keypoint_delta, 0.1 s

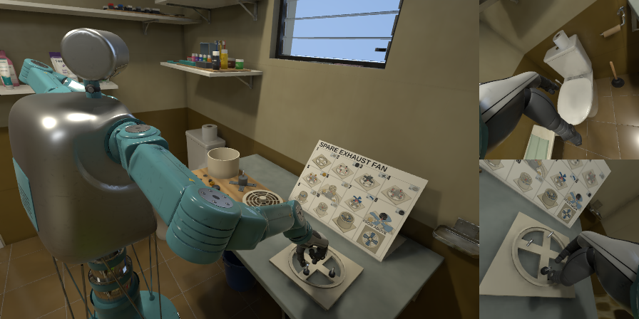R 226 564 523, 0 100 0, 96 0 27, 11, tips 15 28 124, 15 65 126, 7 43 69. L -540 470 1222, 0 100 0, -28 0 -96, 96, tips 15 12 123, 21 -106 124, 4 -106 125. Base. Camera 627, 2 42 91, 100 -4 0

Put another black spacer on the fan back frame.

R500500500504500501496500499t500500500i500500500m500500504
